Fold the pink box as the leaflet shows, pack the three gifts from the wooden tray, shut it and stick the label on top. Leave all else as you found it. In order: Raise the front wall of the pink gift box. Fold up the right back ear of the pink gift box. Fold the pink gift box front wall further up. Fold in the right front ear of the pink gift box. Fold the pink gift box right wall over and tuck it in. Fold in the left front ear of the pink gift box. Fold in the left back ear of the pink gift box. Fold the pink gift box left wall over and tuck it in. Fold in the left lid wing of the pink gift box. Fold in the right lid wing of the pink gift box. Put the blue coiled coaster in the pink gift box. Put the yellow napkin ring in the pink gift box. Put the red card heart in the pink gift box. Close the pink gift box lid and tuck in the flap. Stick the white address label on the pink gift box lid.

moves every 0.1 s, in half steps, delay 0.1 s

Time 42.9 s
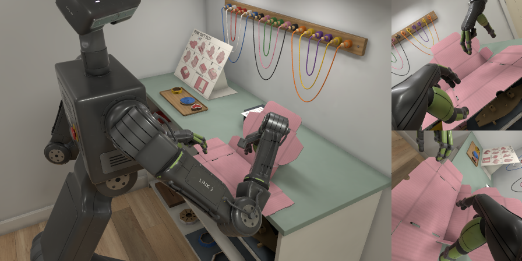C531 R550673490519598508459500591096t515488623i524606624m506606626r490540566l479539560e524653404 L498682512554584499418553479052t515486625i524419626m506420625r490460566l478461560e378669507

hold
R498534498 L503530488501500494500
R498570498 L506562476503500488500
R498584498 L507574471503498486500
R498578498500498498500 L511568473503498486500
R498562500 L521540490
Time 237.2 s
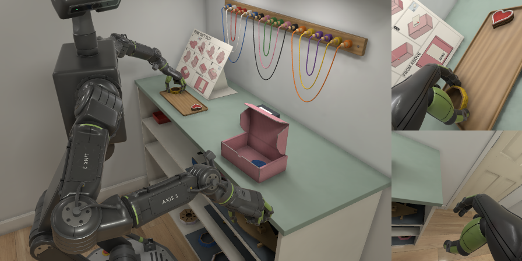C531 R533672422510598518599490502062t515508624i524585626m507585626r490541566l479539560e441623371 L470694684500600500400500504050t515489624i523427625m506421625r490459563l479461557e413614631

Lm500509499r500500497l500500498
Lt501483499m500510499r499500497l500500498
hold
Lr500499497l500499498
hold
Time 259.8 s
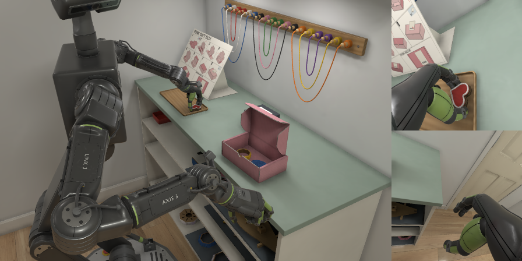C531 R533672422510598518599490502062t515508624i524585626m507585626r490541566l479539560e441623371 L497694635501600500444500417043t515485624i524428626m507428625r490460561l479460556e411621630

hold
Lr500499497l500500498
Ll500499498
hold
Lr499499499l500499498
hold
L496506502
L496476500r500499499
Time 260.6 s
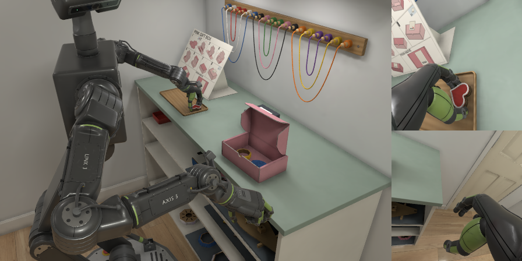C531 R533672422510598518599490502062t515508624i524585626m507585626r490541566l479539560e441623371 L497694635501600500444500417043t514485624i524428626m507428625r490459557l478459551e411621630

L494440497
L489410489
L484402476
L487412463500504500500
L497432451500510500500
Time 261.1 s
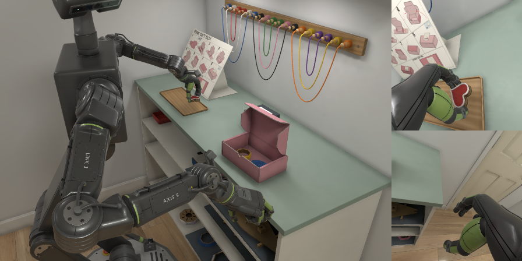C531 R534672423510598518599490502062t515508624i524585626m507585626r490541566l479539560e441623371 L495678632500600500444500417043t514485624i524428626m507427625r490458556l478459551e408613631

L510458437500522500500
L523478424500532500500
L528490414500538502500
L530496412500538500500
L531500410500538500500
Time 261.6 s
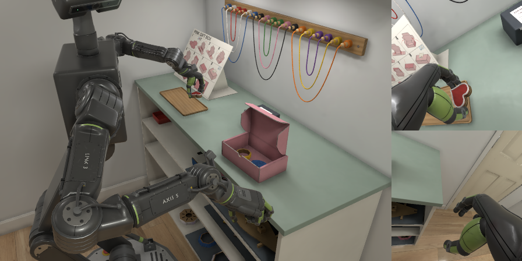C531 R534672423510598518599490502062t515508624i524585626m507585626r490541566l479539560e441623371 L499667614500600500427500432043t514485624i524428626m507427625r490458556l478459551e411615631

L529500410500538500500e545532488
L529498410500538500500
L531498410500538500500
L530500412498538500500
L530498414498538498500
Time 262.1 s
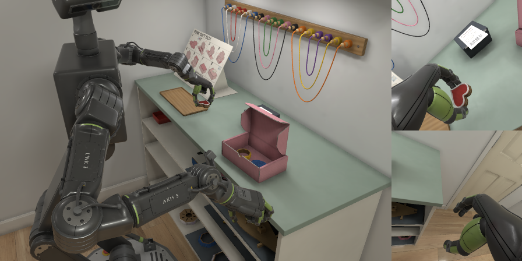C531 R534673423510598518599490502062t515508624i524585626m507585626r490541566l479539560e441623371 L509668587500600501406500466043t514485624i524428626m507427625r490458556l478459551e427626626

L528498412500538498500
L526500416500536500500
L523498422500536500500
L519498425500538500500
L515500427500538500500e542506478
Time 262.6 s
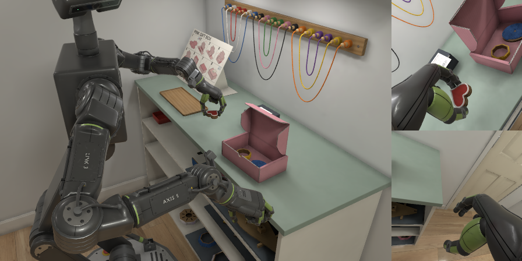C531 R534673422510598518599490502062t515508624i524585626m507585626r490541566l479539560e441623371 L516668566500600500400500497043t514485624i524428626m507427625r490458556l478459551e439633620

L511500427498538500500
L507500430498538500500
L504500432500536498500
L510500433500534498500
L518500433498526500500
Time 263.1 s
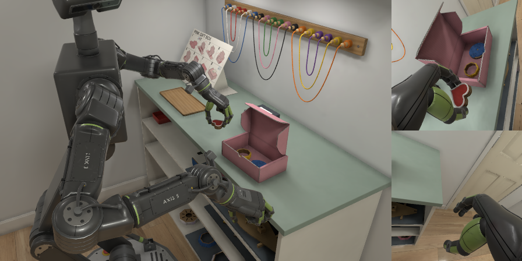C531 R534673422509598518599490502062t515508624i524585626m507585626r490541566l479539560e441623371 L520668546500600501406500533043t514485624i524428626m507427625r490458556l478459551e451635613

L530502435498500500500
L540500434500474500500
L549502432500464500500
L553502431500462498500
L555502429500460498500
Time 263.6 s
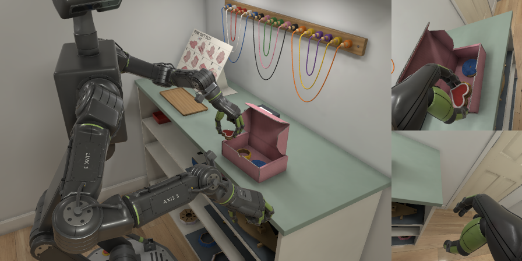C531 R534673422510598518599490502062t515508624i524585626m507585626r490541566l479539560e441623371 L530669528499600500404499528043t514485624i524428626m507427625r490458556l478459551e466639597

L555502429498462498500e554496401
L555502431500462498500
L552502437500464498500
L530500461500478498500
L507498489
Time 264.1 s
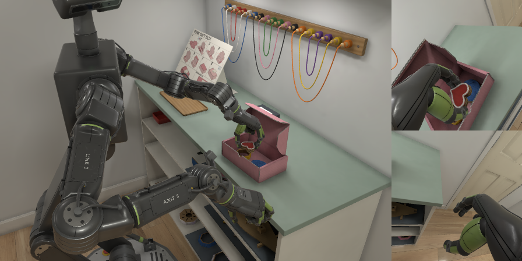C531 R534673422509598518599490502062t515508624i524585626m507585626r490541566l479539560e441623371 L546671508500600500400500493042t514485624i524428626m507427625r490458556l478459551e480638570

hold
hold
hold
hold
L521512514500484500500
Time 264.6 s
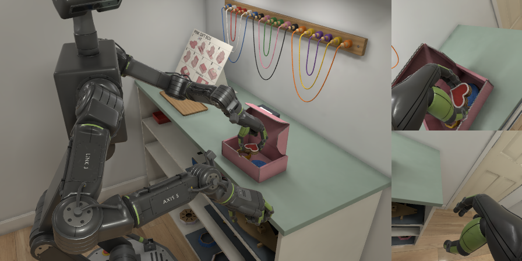C531 R534673423510598518599490502062t515508624i524585626m507585626r490541566l479539560e441623371 L548671507500600500401500490042t514485624i524428626m507427625r490458556l478459551e481638567

L542526528498472500500
L541540530498474500500
L530548523500480500500
L515560513
L503564506e496510496
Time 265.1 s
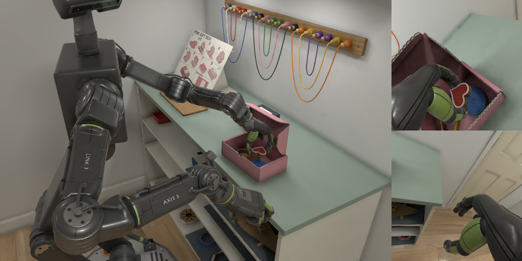C531 R534673422509598518599490502062t515508624i524585626m507585626r490541566l479539560e441623371 L556679512500600500404500471042t514485624i524428626m507427625r490458556l478459551e481639563

L500550502e502498502
L500532502e502498498
L498516502e498500496
Lt501488499i500507499m499505499r500499500
Lt500496500i500502500m500502500
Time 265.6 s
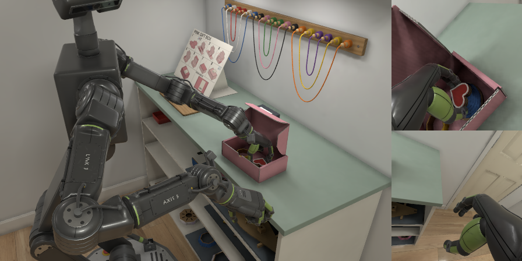C531 R534673422509598518599490502062t515508624i524585626m507585626r490541566l479539560e441623371 L557692513500600500404500471042t514485624i524428626m507427625r490458556l478459551e480640562

Lt500501500i500499500m500499500r500501500
Lt500503500i500497500m500497500r500501500
hold
Lm500498500
Lt500503500i500496500m500496500
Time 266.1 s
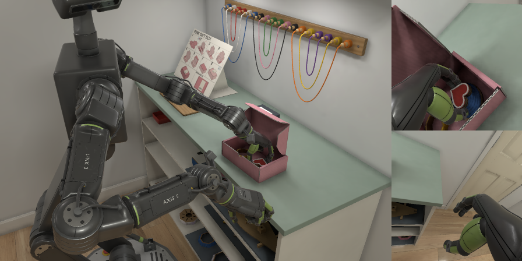C531 R534673422510598518599490502062t515508624i524585626m507585626r490541566l479539560e441623371 L557692512500600500404500471048t514488624i524426626m506425626r490458556l478459551e480640562

Lt500504500i499495500
Lt500504500
Lt500504500i500498500
Li500501500
hold
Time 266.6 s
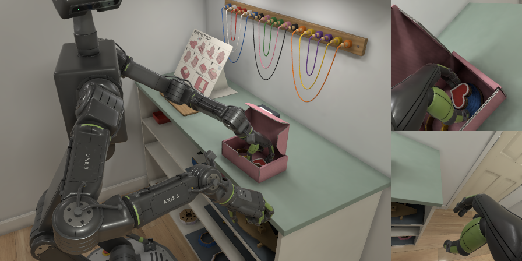C531 R534673422510598518599490502062t515508624i524585626m507585626r490541566l479539560e441623371 L557692513500600500404500471055t514491624i523421626m506421625r490458556l478459551e480640562

Li500501500
hold
hold
Lt501500499
hold
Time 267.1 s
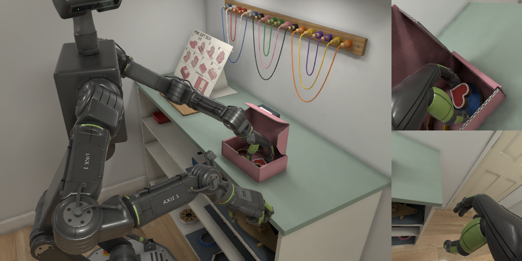C531 R534673422509598518599490502062t515508624i524585626m507585626r490541566l479539560e441623371 L557692513500600500404500471056t514492624i523422626m506421625r490458556l478459551e480640562

hold
L498462502t501495501i500498500m500499500r500502510l501502508
L496426500t501494501i500500499m500501500r500501509
L488416495500504498500t500495501i500499500m500499500r500501505l500501504
L479428492500510500500r500500502l500500502
L469446485500520500500l500500502
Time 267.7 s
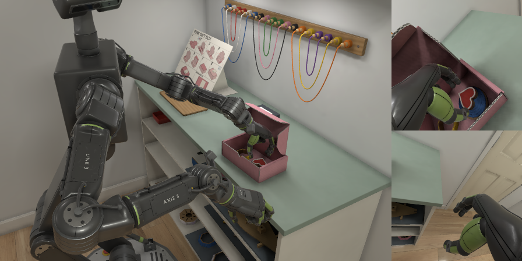C531 R534673422509598518599490502062t515508624i524585626m507585626r490541566l479539560e441623371 L556680512500600500404500472051t515487624i523421625m506421625r490460565l479461558e482637564

L466466481502530500500i500501500m500501500r500500502e504486524
L467480485506532499500t500495499i500503499m500504499r500499500l500500501e502490520
L473486487513530495500t500496500m500503500r500500501e501494514
L475492488517530492500t501489499i500505499m500505499r500500499l500500499e501494508
L473494489517530490500t500497500i500503500m500502500r500500501l501500500
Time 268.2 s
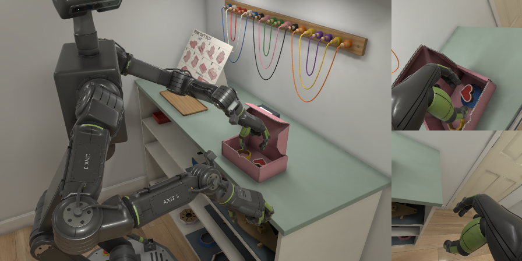C531 R534673422510598518599490502062t515508624i524585626m507585626r490541566l479539560e441623371 L548671508503600505400503497045t515483624i523423625m506423625r490460566l479461560e482634570

L473494491517528492500t500492499i500504500m500505499r500500499l500500499
L471496493519528492500t499500501i500502501m500502501r500500501l500500501
L471498491519528490500t500494499i500502500m500503500r500500499l500500499
L471502493517528490500t500501500i500502500r500500501l500500501
L472502495517528492500t500494499i500503499m500503499r500500499l500500499
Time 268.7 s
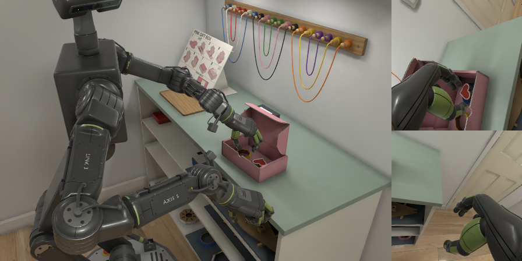C531 R534673422509598518599490502062t515508624i524585626m507585626r490541566l479539560e441623371 L542670505515597520404510525034t515476624i523428625m506428625r490460566l479461559e482633573

L474502496519528492500t500500501i500503500m500503500r500500501l500500501
L478500496519528492500t501492499i500504500m500504500r500500499l500500499
L478502498517528492500t500500501i500502501m500503501r500500501l500500501e503486512
L478502498517528492500t500496499i500501500m500502500r499500500l501500500e503484512
L478502498519528490500t501487497i499506499m500507498r500499498l501500498
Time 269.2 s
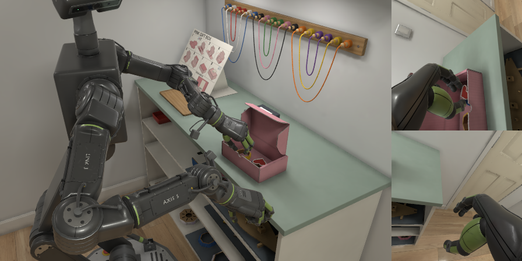C531 R534673422509598518599490502062t515508624i524585626m507585626r490541566l479539560e441623371 L536671504530590531415510552023t516470624i523432625m506433625r490460566l478461559e482631577

L480502498517528490500t500497499i500503499m500502499r500500499l501500500
L478504498517528492500t501490497i500507498m500506498r500500498l500500498
L478502498519528492500t499505502i501499501m500499501r500500501l500500501
L478502498519528492500t500493498i500504499m500504499r500500499l500500499
L480502498517528492500t499505503i500500502m500501502r500500502l500500502
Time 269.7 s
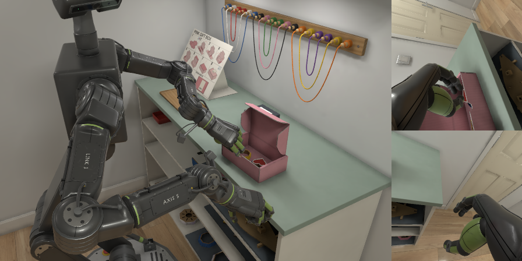C531 R534673422510598518599490502062t515508624i524585626m507585626r490541566l479539560e441623371 L531672503548580536435505576011t516464623i523437625m506438624r490460565l479461558e482627580

L480502500517526492500t500500501i500501500m500500501r500500501l500500501
L488500501511516495500t501487495i499507498m499507498r500500499l500500499
L494498501502506498500t500503500i500501500m500500501r500500501l500500501
Lt499506502m500499501r500500501l500500501
Ll500500501
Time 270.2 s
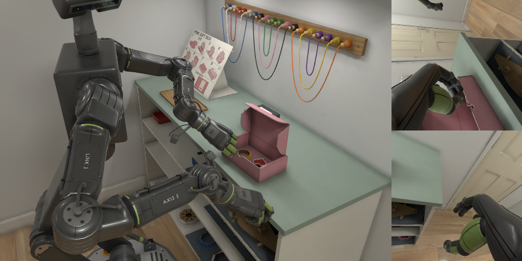C531 R534673422509598518599490502062t515508624i524585626m507585626r490541566l479539560e441623371 L529672502557574535448500586003t516460622i523441624m506442624r490460566l479461559e482625582

B500500501
Lt500501500 B502498510
B506494527
B511491545
B514489555
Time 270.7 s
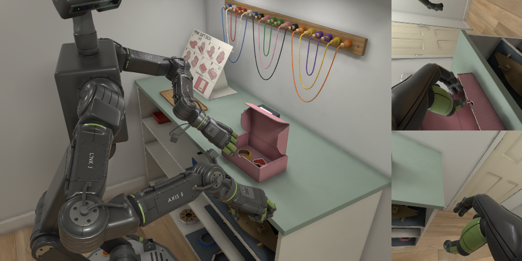C531 R537672426509598518599490506062t515508624i524585626m507585626r490541566l479539560e447623371 L529672506556574537445500583013t515467624i523439625m506439625r490460566l478461560e480626584

B514488559
B513488554
B510491544
B506495526
hold
